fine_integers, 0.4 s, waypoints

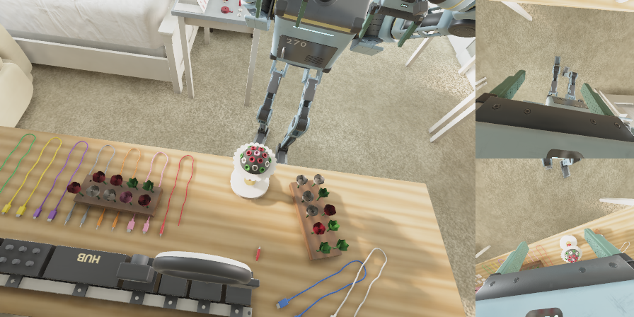R 465 -129 477, 0 0 -100, 0 100 0, 110. L 385 193 445, 0 0 -100, 0 -100 0, 110. Base. Camera 1206 -68 880, -51 -8 -86, -28 96 7
46477,-12935,47672,2,31394,-10,11000,38504,19272,44462,31400,-6,40,11000,0,0,0

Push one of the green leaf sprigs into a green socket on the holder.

46659,-12964,47595,2,31417,-4,11000,38684,19241,44409,31404,-5,1,11000,11077,-1789,612
